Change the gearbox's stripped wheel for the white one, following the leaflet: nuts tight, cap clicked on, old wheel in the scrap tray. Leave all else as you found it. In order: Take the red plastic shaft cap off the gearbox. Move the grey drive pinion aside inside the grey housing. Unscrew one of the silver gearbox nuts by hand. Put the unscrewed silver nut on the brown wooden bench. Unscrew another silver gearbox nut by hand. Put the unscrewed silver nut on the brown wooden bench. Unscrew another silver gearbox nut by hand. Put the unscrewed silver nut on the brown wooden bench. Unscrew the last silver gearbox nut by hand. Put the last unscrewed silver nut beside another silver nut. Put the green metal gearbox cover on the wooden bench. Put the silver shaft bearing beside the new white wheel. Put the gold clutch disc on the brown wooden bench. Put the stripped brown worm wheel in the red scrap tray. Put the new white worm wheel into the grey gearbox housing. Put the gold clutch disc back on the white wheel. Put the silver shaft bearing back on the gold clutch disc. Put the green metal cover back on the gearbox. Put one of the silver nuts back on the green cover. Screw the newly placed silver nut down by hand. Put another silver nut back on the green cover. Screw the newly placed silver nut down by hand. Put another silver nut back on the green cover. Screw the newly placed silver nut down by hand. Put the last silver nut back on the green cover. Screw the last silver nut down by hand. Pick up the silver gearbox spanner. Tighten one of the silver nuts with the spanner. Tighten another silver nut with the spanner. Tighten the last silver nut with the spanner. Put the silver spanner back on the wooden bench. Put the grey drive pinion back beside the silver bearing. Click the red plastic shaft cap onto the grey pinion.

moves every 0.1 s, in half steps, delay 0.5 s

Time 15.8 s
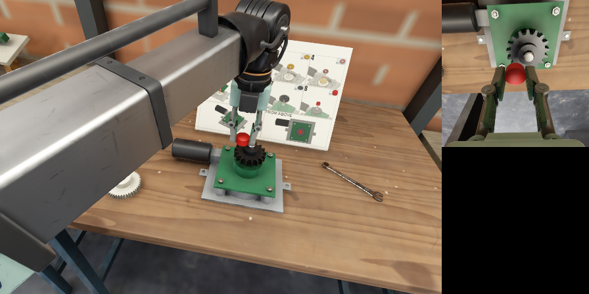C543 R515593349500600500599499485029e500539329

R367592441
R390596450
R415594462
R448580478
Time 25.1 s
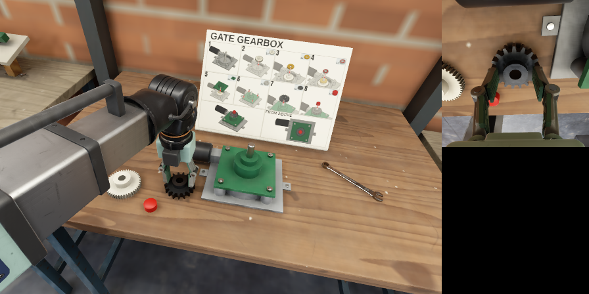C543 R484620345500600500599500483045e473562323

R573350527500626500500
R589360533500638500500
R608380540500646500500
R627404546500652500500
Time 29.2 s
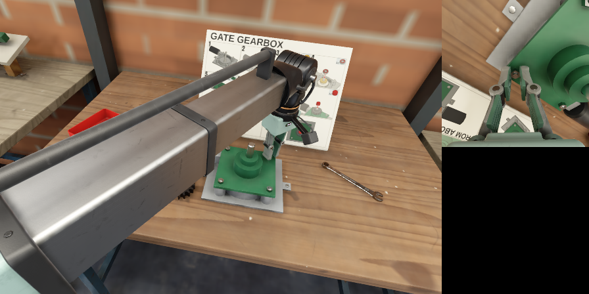C543 R542617366500600500439500421012e527560346

R500500500500338500500
R500500500500338500500
R500500500500338500500
R500500500500338500500
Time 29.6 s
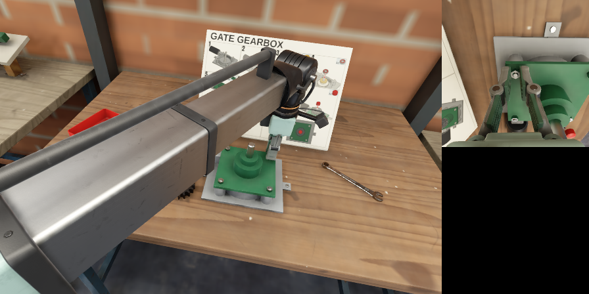C543 R542617366500600500523500403012e527560346

R502500499500338500500
R502500499500338500500
R502500499500338500500
R500500500500338500500
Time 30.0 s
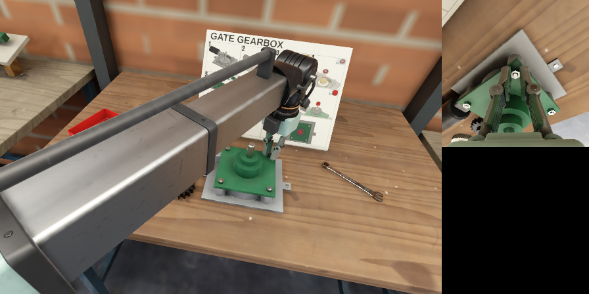C543 R542617366500600500590500457012e527560346

R500500500502338499500
R500500500502338499500
R502500499502338499500
R502500499500338500500
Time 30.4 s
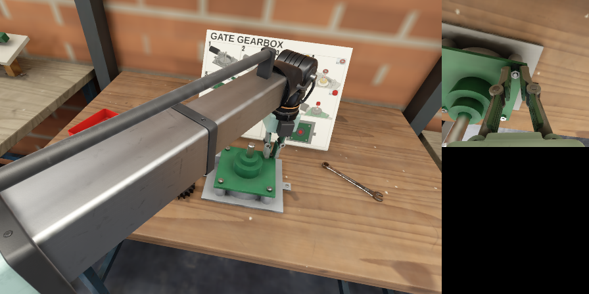C543 R542617366500600500590500544012e527560347

R502500499500346500500
R502500499500388500500
R500500500500436500500
hold
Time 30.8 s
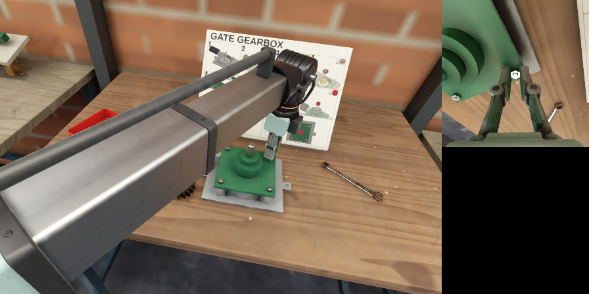C543 R542617366500600500522500597012e527559346

hold
hold
hold
R502500499500500500510
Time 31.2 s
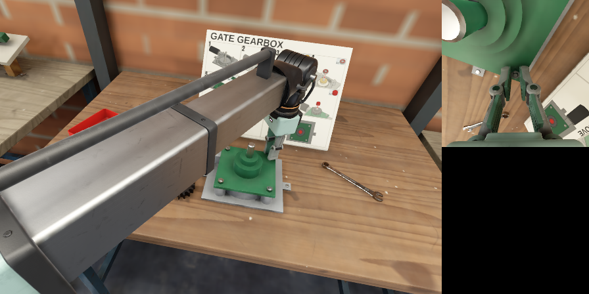C543 R542617366500600500456500590012e527559346

R502500499500500500509
hold
hold
hold
hold
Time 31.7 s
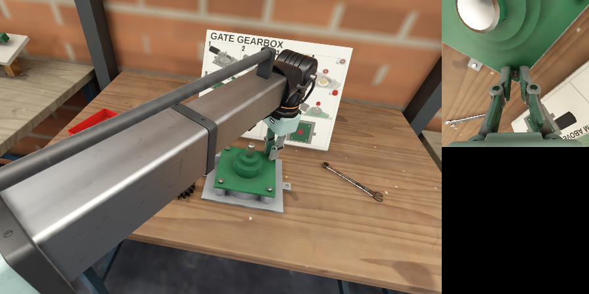C543 R542617366500600500452500588012e527559346

R498500501500526500500
R500500500500572500500
R500500500500616500500
R500500500500642500500
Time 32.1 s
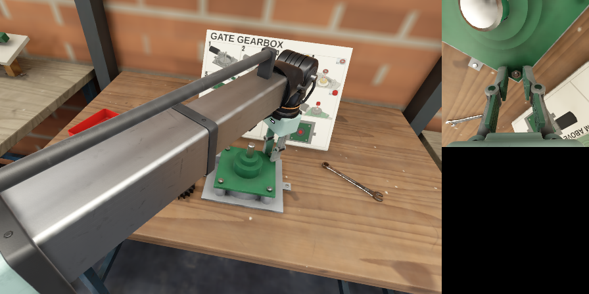C543 R543617366500600500452500588022e527559346

R500500500500652500500
R500500500500656500500
R500500500500658500500
R500500500500658500500
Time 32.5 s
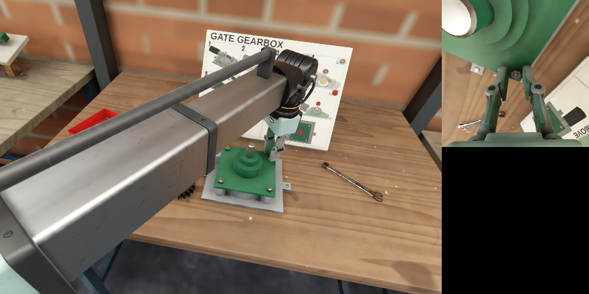C543 R543617366500600500490500600022e527559346

R500500500500658500500
R500500500500658500500
R500500500500658500500
R500500500500658500500
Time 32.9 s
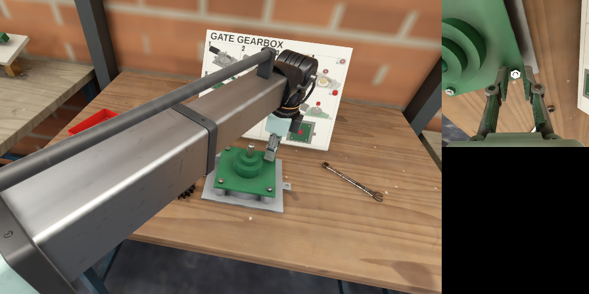C543 R542617366500600500561500580022e527559346

R500500500500658500500
R500500500500658500500
R500500500500658500500
R500500500500658500500
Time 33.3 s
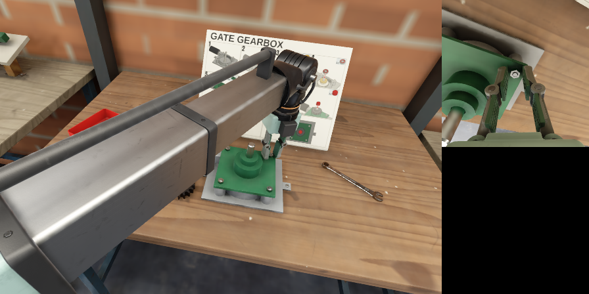C543 R542617366500600500600500494022e527559346

R500500500500658500500
R500500500500658500500
R500500500501658502500
R500500500501658502500
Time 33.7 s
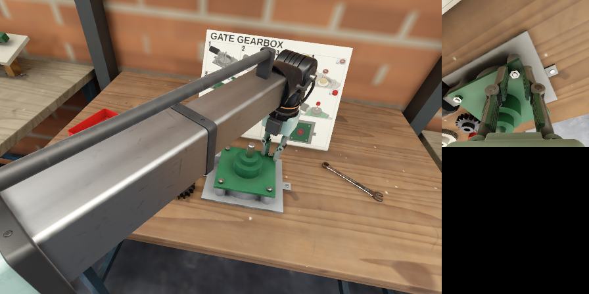C543 R542617366500600500559500420022e527559346

R500500500500658500500
R500500500500658500500
R500500500500658500500
R500500500500658500500
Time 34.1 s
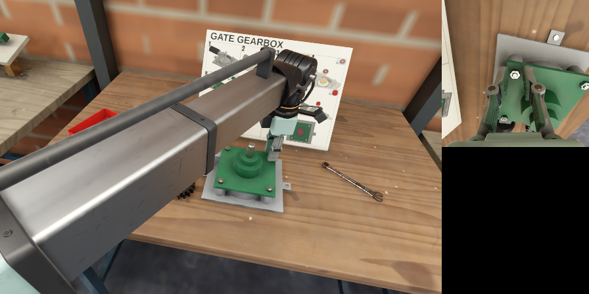C543 R542617366500600500477500403022e527559346

R500500500500632500479
R500500500500586500500
hold
hold
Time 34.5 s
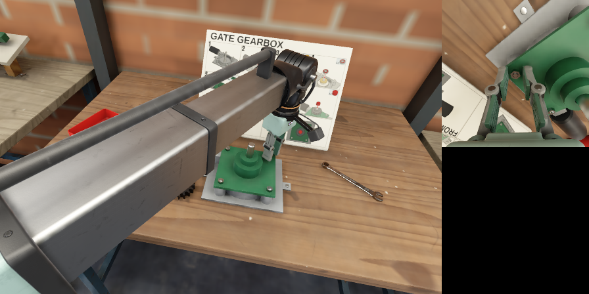C543 R542617366500600500416500446022e527559346

hold
hold
R501500502500474500500
R501500502500428500500
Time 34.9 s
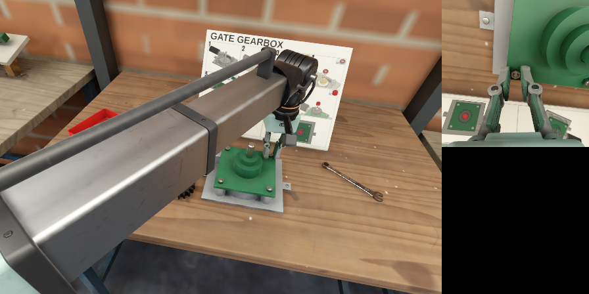C543 R542617366500600500400500500013e527559346

R501500502500384500500
R500500500500358500500
R500500500500348500500
R500500500500344500500
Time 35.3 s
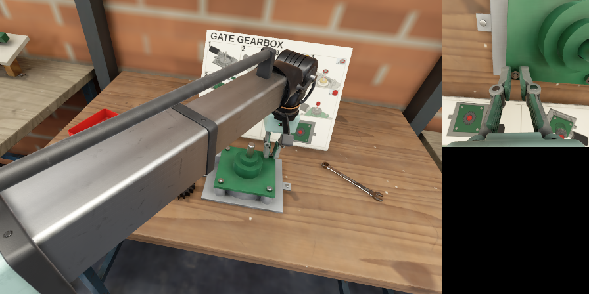C543 R542617366500600500400500496012e527559346

R500500500500342500500
R500500500500342500500
R500500500500342500500
R500500500500342500500
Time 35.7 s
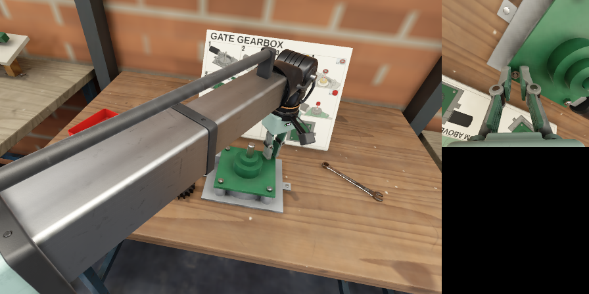C543 R542617366500600500423500436012e527559346

R500500500500342500500
R500500500500342500500
R500500500500342500500
R500500500500342500500
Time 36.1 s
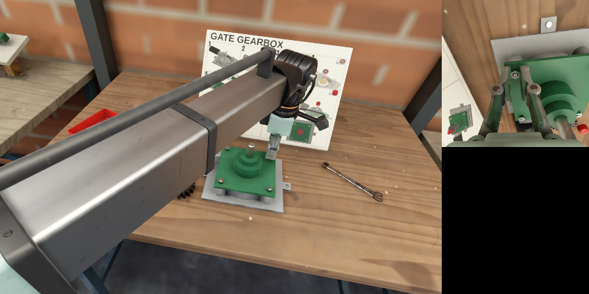C543 R542617366500600500499500400012e527559347

R500500500500342500500
R502500499500342500500
R502500499500342500500
R502500499500342500500
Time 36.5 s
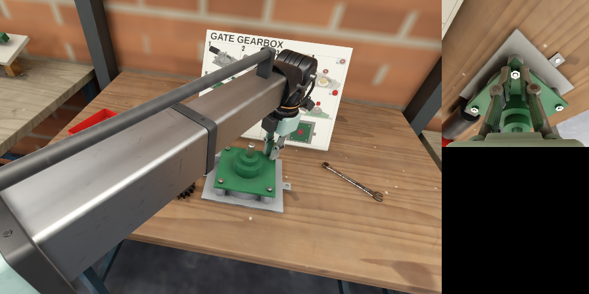C543 R542617366500600500583500443012e527559346

R502500499500342500500
R502500499500342500500
R502500499500342500500
R502500499500342500500
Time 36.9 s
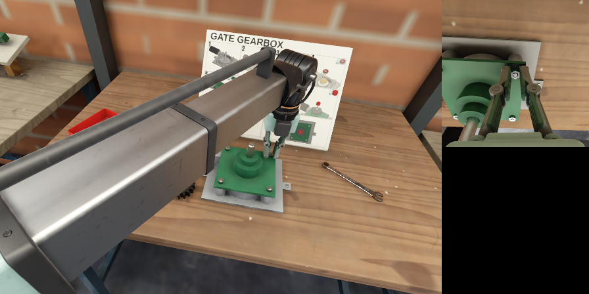C543 R542617366500600500599500516012e527559346

R502500499500342500500
R502500499502342499500
R502500499502368499500
R502500499502414499500
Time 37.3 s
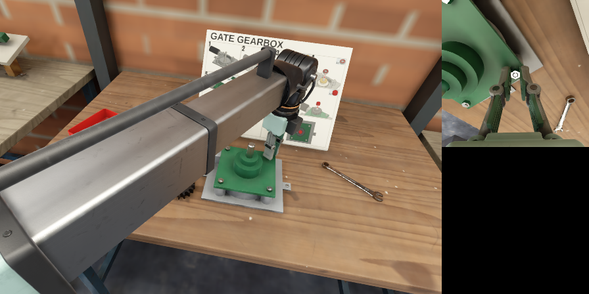C543 R542617366499600500551500586012e527559346

R502500499500458500510
R503500501500484500509
hold
hold
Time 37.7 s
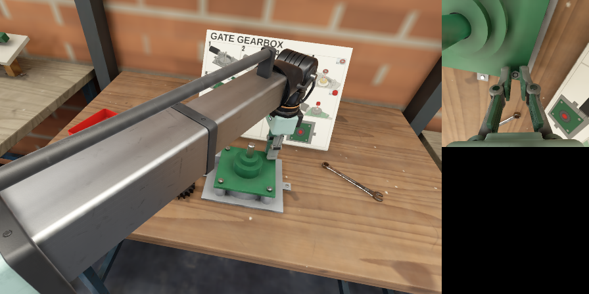C543 R542617366500600500463500593012e527559346

R498500501500526500500
R500500500500572500500
R500500500500616500500
R500500500500644500500
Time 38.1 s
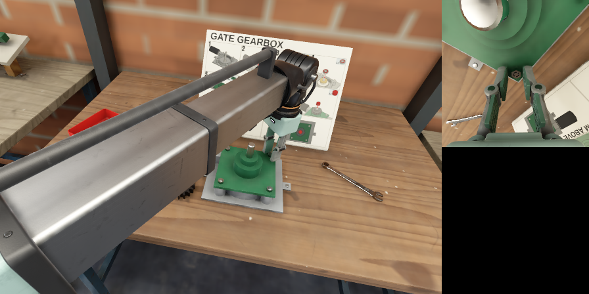C543 R543617366500600500452500588022e527559346

R500500500500654500500
R500500500500656500500
R500500500500658500500
R500500500500658500500
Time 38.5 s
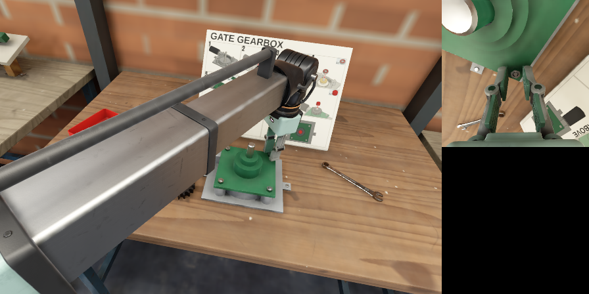C543 R543617366500600500480500598022e527559346

R500500500500658500500
R500500500498658501500
R500500500498658501500
R500500500500658500500
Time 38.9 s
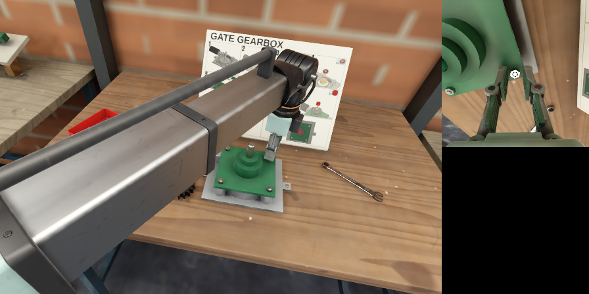C543 R543617366500600500561500580022e527559346

R500500500500658500500
R500500500500658500500
R500500500500658500500
R500500500500658500500
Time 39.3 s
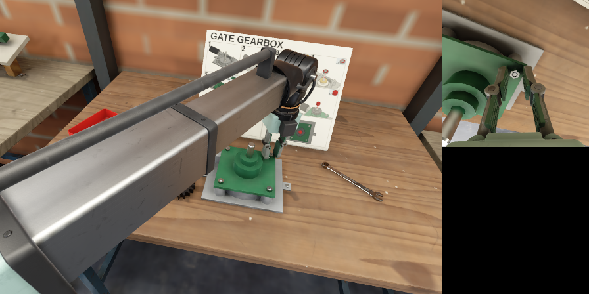C543 R543617366500600500600500494022e527559346

R500500500500658500500
R500500500500658500500
R500500500500658500500
R500500500500658500500
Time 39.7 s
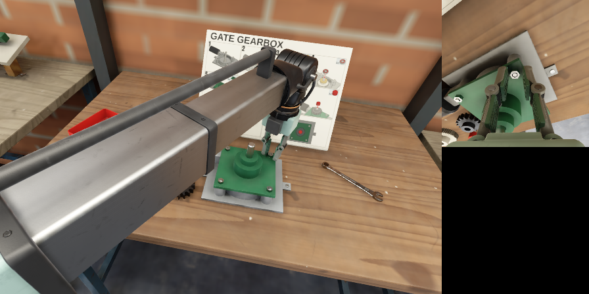C543 R543617366500600500568500427022e527559346

R500500500500658500500
R500500500500658500500
R500500500500658500500
R500500500500658500500
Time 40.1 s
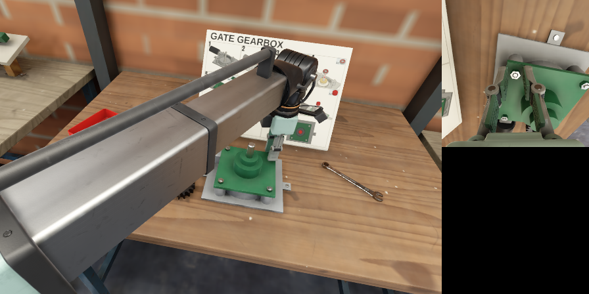C543 R543617366500600500487500401022e527559347

R500500500500632500500
R500500500500586500500
hold
hold
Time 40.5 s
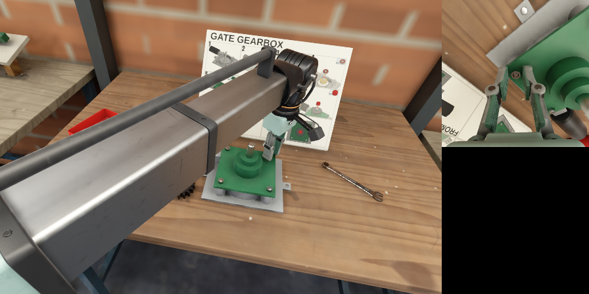C543 R543617366500600500411500455022e527559347

hold
hold
R500500500500500500479
hold
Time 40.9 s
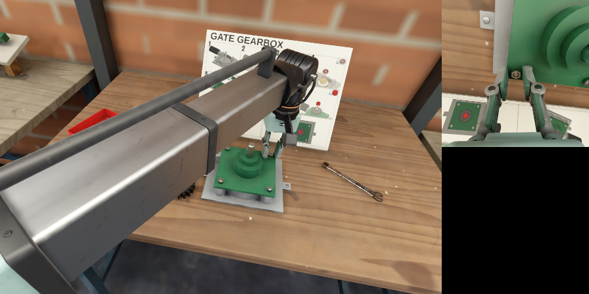C543 R543617366500600500400500501022e527559347

hold
hold
hold
hold
R500500500500492500500
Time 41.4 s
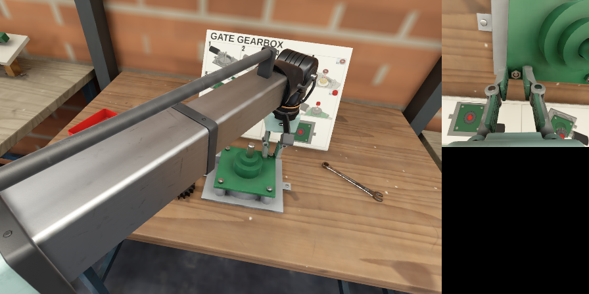C543 R543617366500600500400500502018e527559347

R500500500500452500500
R500500500500406500500
R500500500502368499500
R500500500502350499500
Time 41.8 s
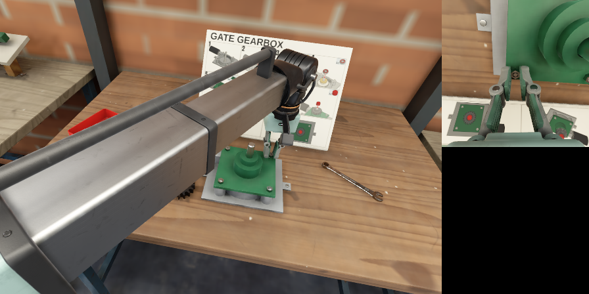C543 R542617366500600500400500502013e527559347

R500500500500344500500
R500500500500342500500
R500500500500342500500
R500500500500342500500
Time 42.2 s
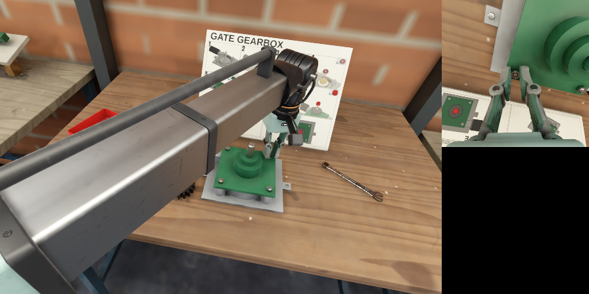C543 R542617366500600500411500454012e527559347

R500500500500342500500
R500500500500342500500
R500500500500342500500
R500500500500342500500
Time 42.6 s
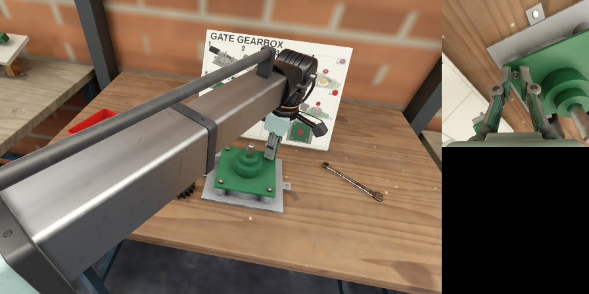C543 R542617366500600500478500403012e527559346

R500500500500342500500
R502500499500342500500
R502500499500342500500
R502500499500342500500
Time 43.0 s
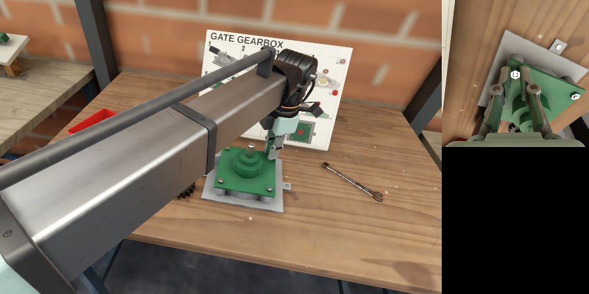C543 R542617366500600500560500420012e527559346

R500500500500342500500
R500500500500342500500
R500500500500342500500
R500500500500342500500
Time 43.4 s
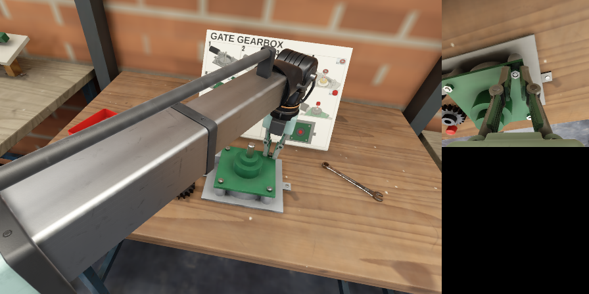C543 R542617366500600500599500484012e527559346

R502500499500342500500
R502500499502342499500
R502500499502342499500
R502500499502350499500
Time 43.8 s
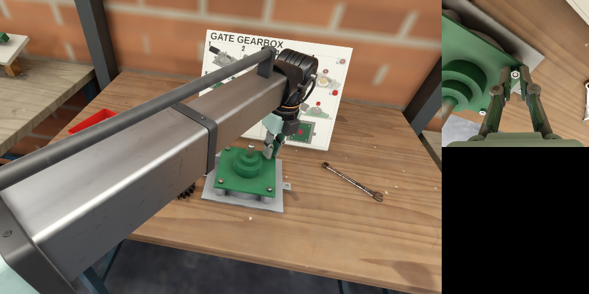C543 R542617366500600500576500565012e527559346

R500500500500390500500
R500500500500436500510
R500500500500474500509
hold
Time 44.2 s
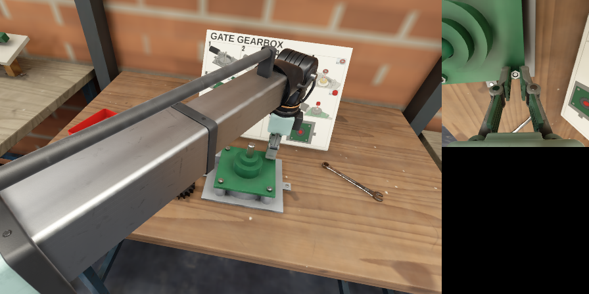C543 R542617366500600500488500599012e527559346

hold
R500500500500508500500
R500500500500548500500
R500500500500596500500
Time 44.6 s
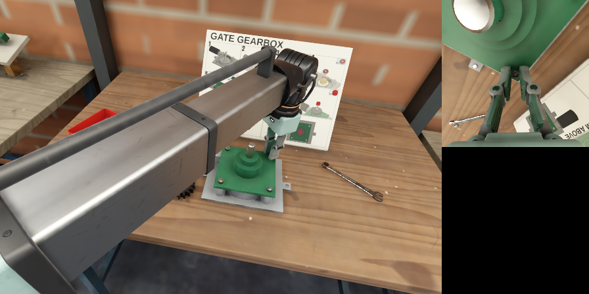C543 R542617366500600500452500588021e527559346

R500500500500632500500
R500500500500650500500
R500500500500656500500
R500500500500658500500
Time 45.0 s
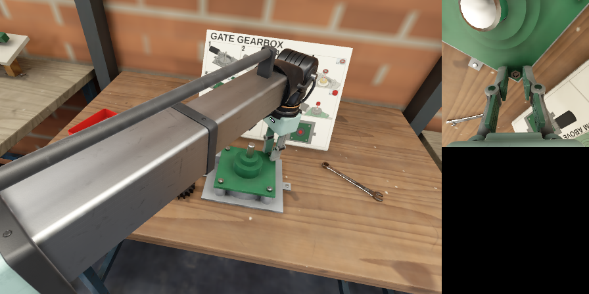C543 R542617366500600500463500593022e527559346

R500500500500658500500
R500500500500658500500
R500500500500658500500
R500500500500658500500
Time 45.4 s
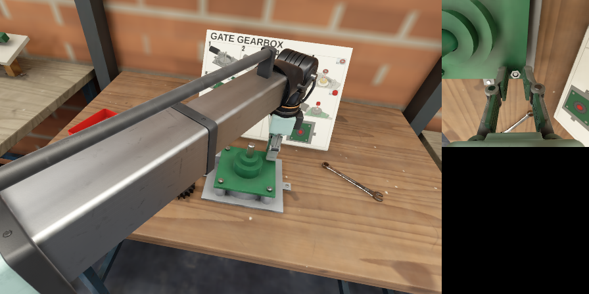C543 R542617366500600500532500595022e527559346

R500500500500658500500
R500500500500658500500
R500500500500658500500
R500500500500658500500
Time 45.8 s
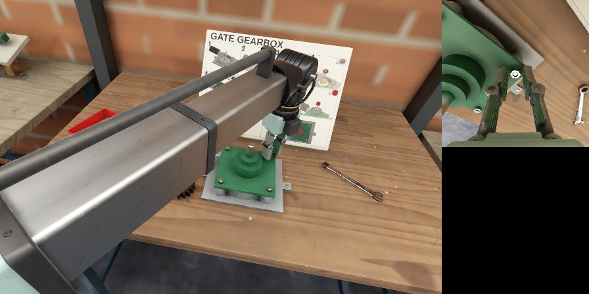C543 R542617366500600500593500536022e527559346

R500500500500658500500
R500500500501658502500
R500500500501658502500
R500500500500658500500
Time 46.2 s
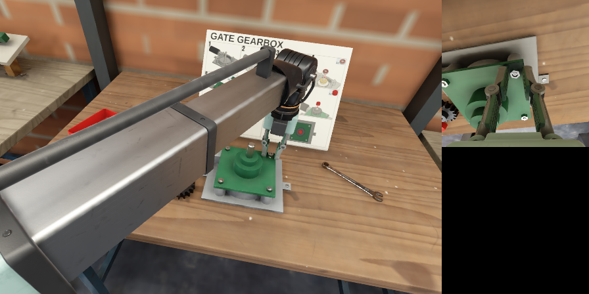C543 R542617366501600500582500443022e526559346

R500500500500658500500
R500500500500658500500
R500500500500658500500
R500500500500658500500
